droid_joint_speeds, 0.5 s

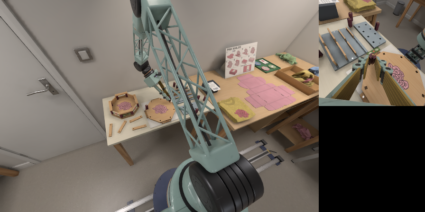R joints -2 57 98 -29 65 156, 666 -133 80, -52 -46 -72, -72 69 7, 21. Torso joints 163. Camera 51 183 807, 59 -23 -78, -36 -93 0

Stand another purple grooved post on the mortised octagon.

[-0.02, 0.03, 0.01, -0.05, -0.01, 0.12, 1.00, 0.000]
